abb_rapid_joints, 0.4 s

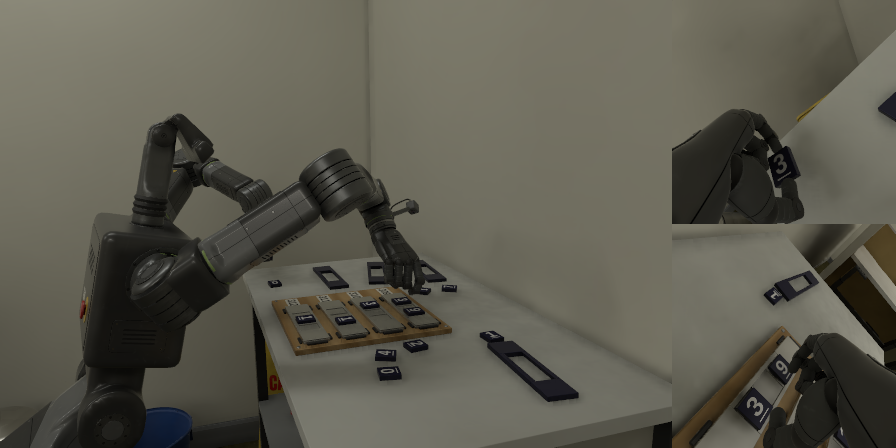R joints 139 21 -123 86 102 -106 139, 555 -208 49, -3 0 -100, 1 -100 0, 27, tips 16 18 107, 16 76 107, 6 44 74, -10 41 66, -21 40 59. L joints 148 44 -117 130 94 -105 142, 417 252 40, 0 0 -100, -38 -92 0, 19, tips 17 -23 107, 17 -69 107, 6 -45 63, -10 -42 57, -22 -41 51. Torso joints 134. Base. Camera -47 -1084 404, 45 87 -19, 89 -46 -3
T_ROB_R: MoveAbsJ [138.9,20.8,-123.5,85.6,102.2,-105.5,139.1], vmax, fine, tool0;
T_ROB_R: g_MoveTo 27.3;
T_ROB_R: Set_thumb [16.4,17.8,106.9];
T_ROB_R: Set_index [16.2,76.2,107.2];
T_ROB_R: Set_middle [6.5,43.9,74.4];
T_ROB_R: Set_ring [-9.8,40.5,66.0];
T_ROB_R: Set_little [-21.4,39.5,59.2];
T_ROB_L: MoveAbsJ [147.5,44.4,-117.5,129.8,94.0,-105.5,141.8], vmax, fine, tool0;
T_ROB_L: g_MoveTo 19.1;
T_ROB_L: Set_thumb [17.2,-22.8,106.8];
T_ROB_L: Set_index [17.3,-69.2,107.4];
T_ROB_L: Set_middle [6.3,-44.5,63.0];
T_ROB_L: Set_ring [-10.3,-41.8,56.8];
T_ROB_L: Set_little [-21.7,-41.2,51.2];
Set_torso [134.5];
Set_base [0.0,0.0,0.0];

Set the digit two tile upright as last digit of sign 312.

T_ROB_R: MoveAbsJ [143.9,35.9,-123.3,104.2,88.6,-98.1,116.7], vmax, fine, tool0;
T_ROB_R: Set_thumb [16.3,17.7,106.9];
T_ROB_R: Set_index [16.1,76.3,107.2];
T_ROB_R: Set_middle [6.5,43.6,74.1];
T_ROB_R: Set_ring [-9.8,40.4,65.3];
T_ROB_R: Set_little [-20.9,39.6,58.6];
T_ROB_L: MoveAbsJ [146.8,28.0,-107.4,131.6,97.0,-98.1,138.2], vmax, fine, tool0;
T_ROB_L: g_MoveTo 4.0;
T_ROB_L: Set_thumb [17.9,-33.3,103.2];
T_ROB_L: Set_index [19.1,-58.0,103.0];
T_ROB_L: Set_middle [6.3,-44.5,62.9];
T_ROB_L: Set_ring [-10.2,-42.6,55.9];
T_ROB_L: Set_little [-21.6,-42.1,51.3];
Set_base [0.0,0.1,0.0];
